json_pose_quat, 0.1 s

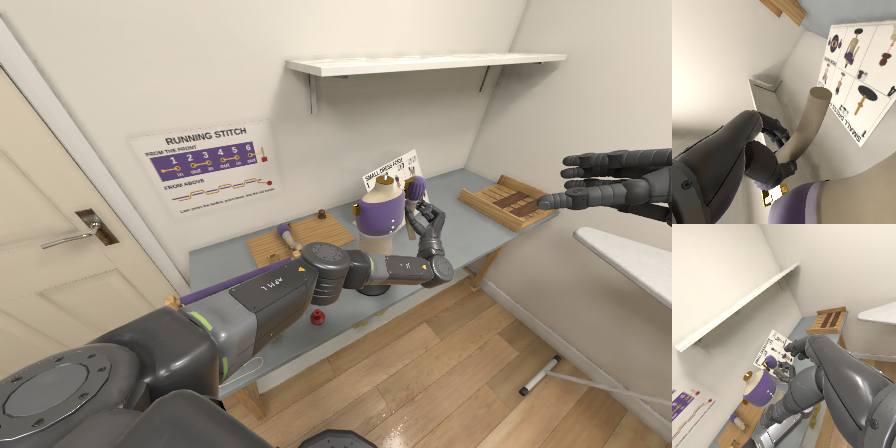R 393 -109 563, 36 84 -41, 92 -38 3, 96, tips 15 -12 123, 21 106 124, 4 106 125, -13 107 122, -28 104 102. L 693 61 289, 53 78 34, -83 56 0, 24, tips 16 -27 124, 25 -66 125, 7 -66 125, -10 -43 56, -22 -42 51. Base. Camera 71 34 690, 70 33 -63, 42 -91 0
{"right": {"position": [0.393, -0.109, 0.563], "rotation": [0.289, -0.694, -0.474, -0.459], "gripper": 0.096, "thumb": [0.015, -0.012, 0.123], "index": [0.021, 0.106, 0.124], "middle": [0.004, 0.106, 0.125], "ring": [-0.013, 0.107, 0.122], "little": [-0.028, 0.104, 0.102]}, "left": {"position": [0.693, 0.061, 0.289], "rotation": [0.722, -0.269, 0.509, 0.383], "gripper": 0.024, "thumb": [0.016, -0.027, 0.124], "index": [0.025, -0.066, 0.125], "middle": [0.007, -0.066, 0.125], "ring": [-0.010, -0.043, 0.056], "little": [-0.022, -0.042, 0.051]}, "base": [0.000, 0.000, 0.000]}

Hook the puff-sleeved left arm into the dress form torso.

{"left": {"position": [0.693, 0.062, 0.284], "gripper": 0.009, "thumb": [0.019, -0.062, 0.109], "index": [0.021, -0.046, 0.118], "middle": [0.006, -0.050, 0.118], "little": [-0.021, -0.041, 0.051]}}
